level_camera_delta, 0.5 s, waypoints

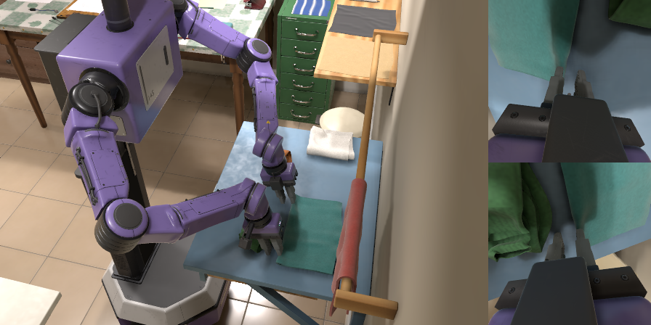R 48 1058 752, 29 95 -8, 92 -30 -25, 22. L 98 1059 936, 29 95 -8, -92 30 24, 22. Base. Camera 1865, -2 70 72, 100 3 0

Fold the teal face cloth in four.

R501443505503525507500 L500437512500500500500 B500500500
